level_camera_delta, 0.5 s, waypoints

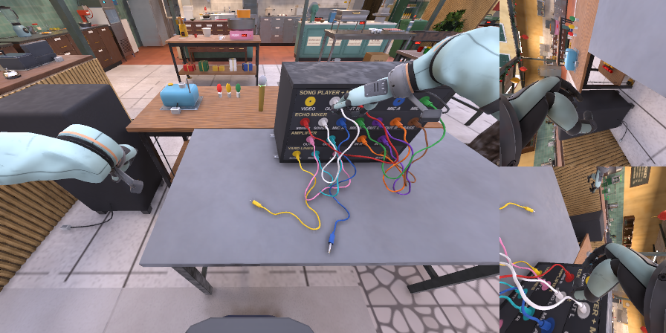R 256 223 417, 1 84 54, -99 -5 10, 14, tips 14 21 91, 15 58 92, 6 36 62. L -331 321 300, -53 85 6, -4 5 -100, 14, tips 15 -21 91, 14 -58 92, 5 -36 62. Base. Head 0 35. Camera 519, 0 71 70, 100 0 0

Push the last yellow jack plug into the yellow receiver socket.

R395605454499432500501t500500500i500500500m500500500 L500501501500500500501t500500500i500500500m500500500 B500500500 E499500
